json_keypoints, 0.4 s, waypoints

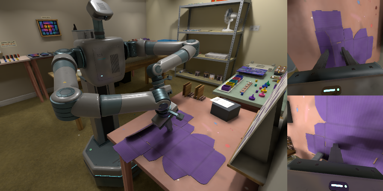R 622 43 16, -12 44 -89, -6 -90 -44, 0. L 564 84 55, 39 -1 -92, 92 -2 39, 55. Base. Camera 999 -450 524, -68 58 -45, 66 75 -3
{"right": {"points": [635.6, -10.5, 123.2, 622.3, 51.6, 20.9, 621.0, 33.7, 12.1]}, "left": {"points": [516.9, 85.0, 164.9, 598.6, 83.4, 69.3, 529.4, 84.6, 39.8]}, "base": [0.0, 0.0, 0.000]}

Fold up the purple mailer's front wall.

{"right": {"points": [635.5, -9.2, 104.4, 620.9, 51.3, 1.3, 619.5, 33.2, -7.1]}, "left": {"points": [523.6, 85.2, 142.8, 608.3, 83.6, 49.8, 540.2, 84.9, 18.1]}, "base": [0.0, 0.2, 0.000]}
